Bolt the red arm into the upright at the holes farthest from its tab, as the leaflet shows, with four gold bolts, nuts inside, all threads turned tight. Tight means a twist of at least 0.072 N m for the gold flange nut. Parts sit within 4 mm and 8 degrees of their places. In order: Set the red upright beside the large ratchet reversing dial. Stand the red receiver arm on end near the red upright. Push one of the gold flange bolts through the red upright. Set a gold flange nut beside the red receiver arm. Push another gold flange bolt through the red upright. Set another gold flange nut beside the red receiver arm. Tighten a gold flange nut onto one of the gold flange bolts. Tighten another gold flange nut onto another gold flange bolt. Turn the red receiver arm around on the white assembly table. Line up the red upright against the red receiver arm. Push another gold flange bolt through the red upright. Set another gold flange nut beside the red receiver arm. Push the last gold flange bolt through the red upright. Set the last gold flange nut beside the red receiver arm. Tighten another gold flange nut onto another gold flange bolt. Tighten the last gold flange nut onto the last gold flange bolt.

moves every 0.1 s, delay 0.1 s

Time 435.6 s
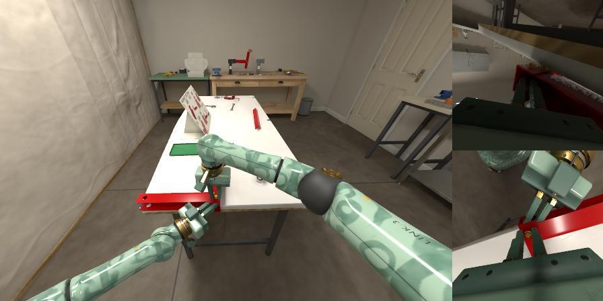C535 R496613341503600497400503499017e555558304 L497619342572498569431503572010e407601256 E500535

R503500500498446501500
R503500500498445501500
R502500501499445501500
R501499502499446501500
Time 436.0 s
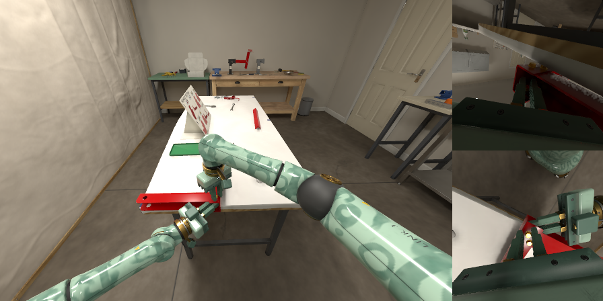C535 R497613341503600497434500425017e556561303 L497619342572498569431503572010e407601256 E500535

R501499501498445501500
R501500501498449501483
R500500501499468501500
hold
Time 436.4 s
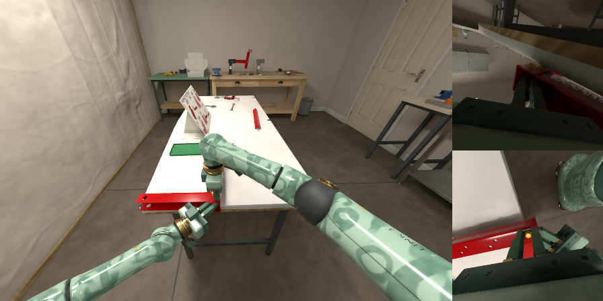C535 R497613342503600497504497400011e555564302 L497619342572498569431503572010e407601256 E500535

hold
R501499499501504500500
R500500499501523499500
R500500498502544499500
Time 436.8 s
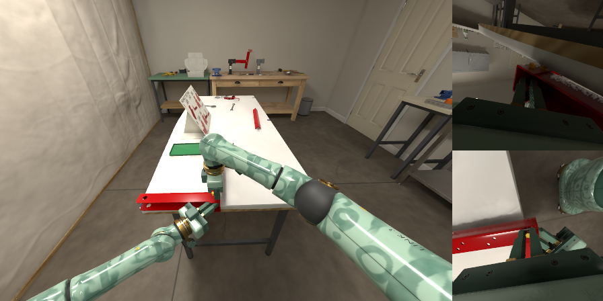C535 R497613342503600497501497400010e555564302 L497619342572498569431503572010e407601256 E500535

R500500498502553499500
R499500498502555499500
R499500498502555499500
R498500499502555499500
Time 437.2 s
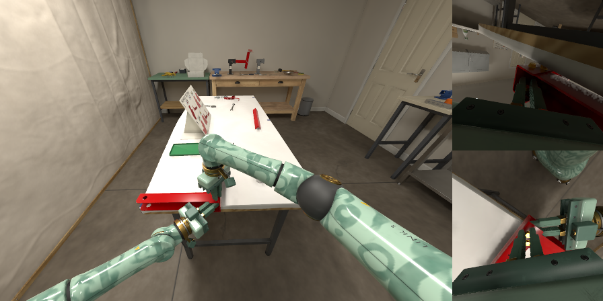C535 R497613341503600497429500430010e555561303 L497619342572499569431503572010e407601256 E500535

R498500499502554499500e500496502
R498500499503554499500
R498500500503555499500
R498499501502551500510
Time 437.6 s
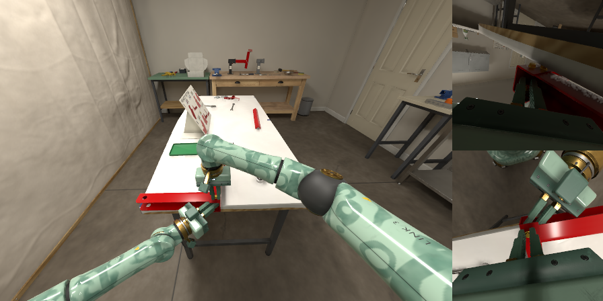C535 R496613340503600497400504505010e556558304 L497619342572499569431503572010e407601256 E500535

R498499501501532500507
R500499500500506500500
R501499499500478501500
R502499499499456501500
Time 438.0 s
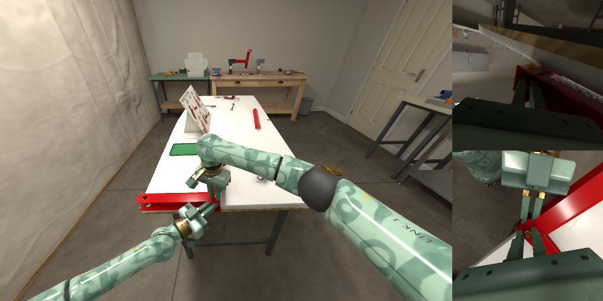C535 R495613341503600497407504537017e555556305 L497619342572499569431503572010e407601256 E500535

R503499499498446501500
R503499499498445501500
R503500500498446501500
R503500501499446501500
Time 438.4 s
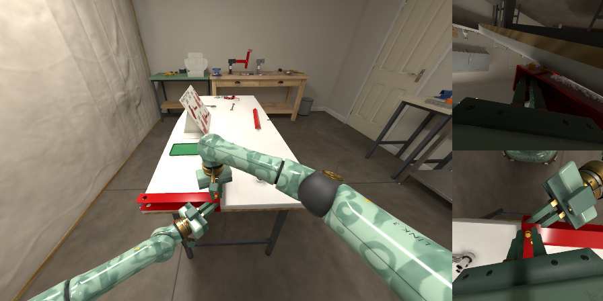C535 R496612341503600497409501458017e556559304 L497619342572499569431503572010e407601256 E500535

R502500501499445501500
R502500501498445501500
R501499501498445501500
R500500502498450501483
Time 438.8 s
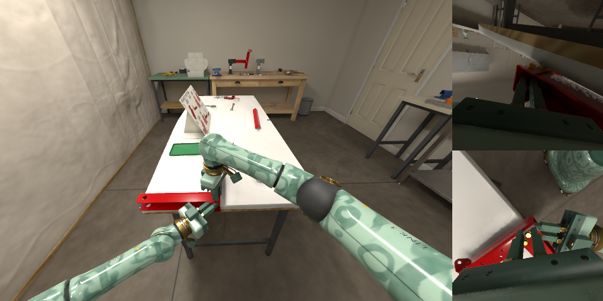C535 R497612341503600497470498405017e556562303 L497619342572499569431503572010e407601256 E500535

R500500501499469500500
hold
hold
hold
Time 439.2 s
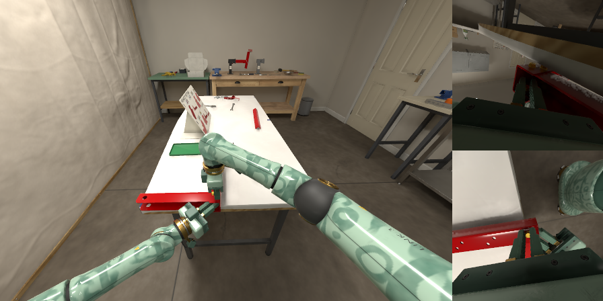C535 R497612342503600497508497400011e554564302 L497619342572499569431503572010e407601256 E500535

hold
R500500498501523500500
R500500497502546500500
R499499498502554499500e502497501
R499499498502554499500
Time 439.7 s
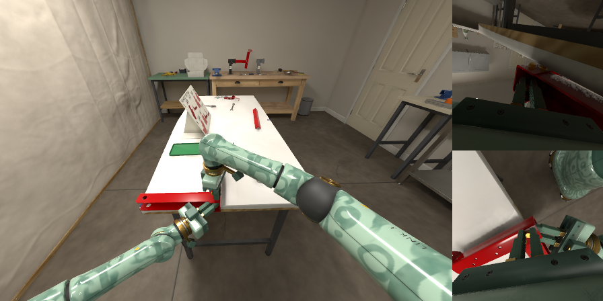C535 R497613341503600497464499407011e555563303 L497619342572498569431503572010e407601256 E500535

R498500498502554499500
R498500499502555499500
R498500499502555499500
R498499500502554499500
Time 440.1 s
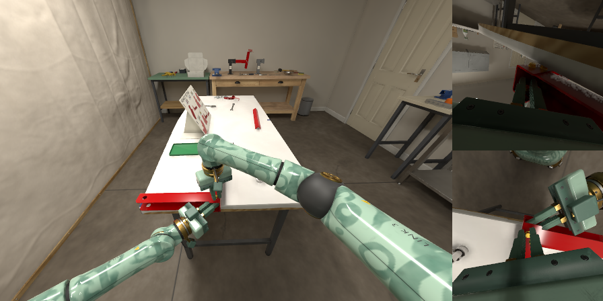C535 R496613341503600497407502465011e555560304 L497619342572498569431504572010e407601256 E500535

R497499500502555499500
R497499500503551499510
R498499500502531500507
hold
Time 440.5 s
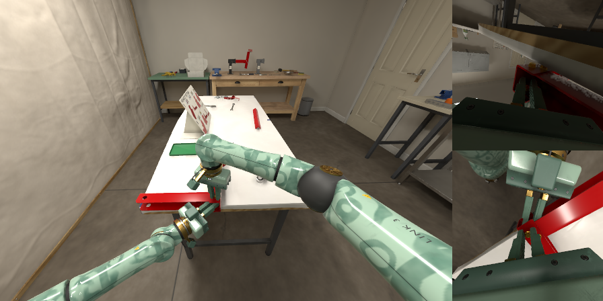C535 R495613340504600497408504539021e555556305 L497619342572498569431503572010e407601256 E500535

R501500500
R501500500500496500500
R501499499499477501500
R502499499499456501500
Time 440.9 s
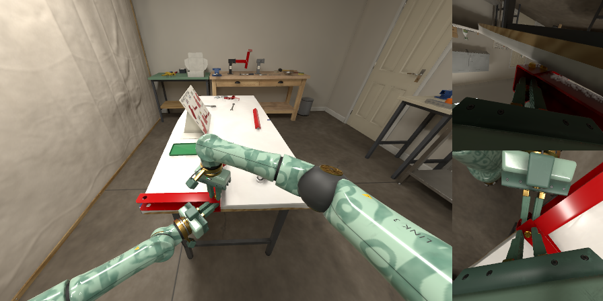C535 R495613341503600497407504536018e555556305 L497619342572499569431503572010e407601256 E500535

R503500499499447501500
R503500499498446501500
R503500500498446501500
R503499501498446501500
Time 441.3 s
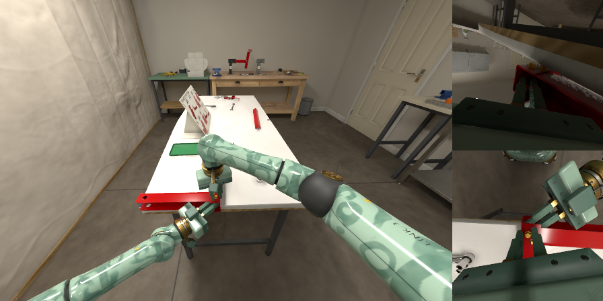C535 R496613340503600497409501458018e556559304 L497619342572499569431503572010e407601256 E500535

R502499501498446501500
R501500501498445501500
R501500502499445501500
R501500502499450501482
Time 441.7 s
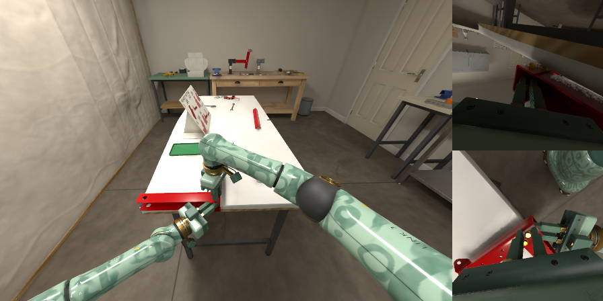C535 R497613341503600497470498405018e555562303 L497619342572499569431503572010e407601256 E500535

R500499501499469500500
R500499499500490500500
hold
R500499499500504500500
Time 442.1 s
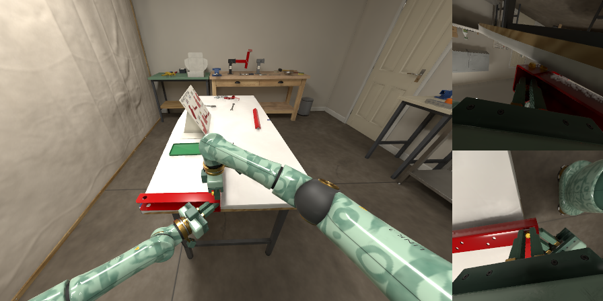C535 R497613342503600497508497400011e555564302 L497619342572498569431504572010e407601255 E500535

R500499498501523500500
R500499497502544499500e502498500
R499499497502553499500
R499499498501554499500
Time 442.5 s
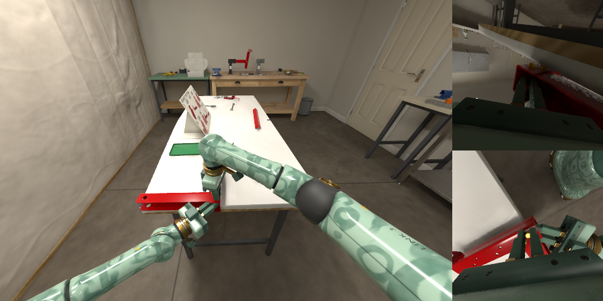C535 R497613341503600498463499407011e555564303 L497619342572498569431503572010e407601256 E500535

R498499498502554500500
R498499499502555499500
R498499499502555499500
R497499499503554499500
